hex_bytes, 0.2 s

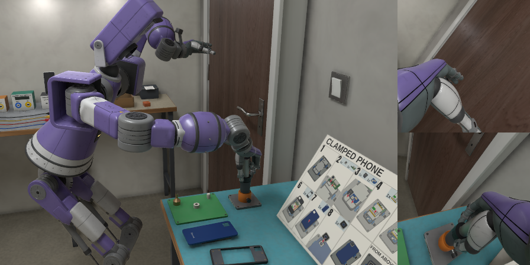R 154 567 1114, 0 100 -1, 59 1 81, 31, tips 15 23 124, 24 68 126, 6 70 126, -10 40 65. L 51 218 1601, 97 22 14, 12 10 -99, 96, tips 15 12 123, 21 -106 124, 4 -106 125, -13 -107 122. Base. Camera 664, 0 35 94, 100 0 0

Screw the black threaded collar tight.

8027F180480C810BB0D6F7FC8257F27FF7D37F18007DF7F28008017F2800800800800800800000800800800800800800800800800800800800800800800
